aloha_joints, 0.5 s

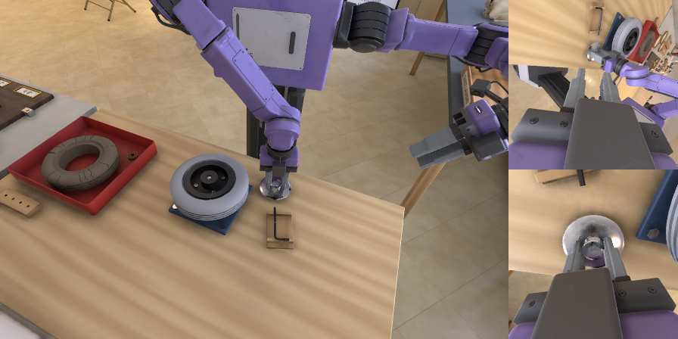R joints 120 -14 47 98 -42 -50 87, 368 79 25, 0 0 -100, 18 -98 0, 32. L joints 132 93 58 103 -14 -104 51, 431 358 257, 6 -70 -71, 6 -70 71, 25. Torso joints 713. Base. Camera 888 120 637, -67 -13 -73, -21 98 2
[2.306, 1.616, 1.012, 1.794, -0.238, -1.822, 0.888, 0.27, 2.089, -0.241, 0.824, 1.706, -0.736, -0.867, 1.514, 0.34, 0.713, 0.000, 0.000, 0.000]

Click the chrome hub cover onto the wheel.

[2.306, 1.614, 1.012, 1.792, -0.236, -1.822, 0.889, 0.27, 2.247, -0.121, 0.952, 1.770, -0.580, -1.044, 1.505, 0.23, 0.713, 0.000, 0.000, 0.000]
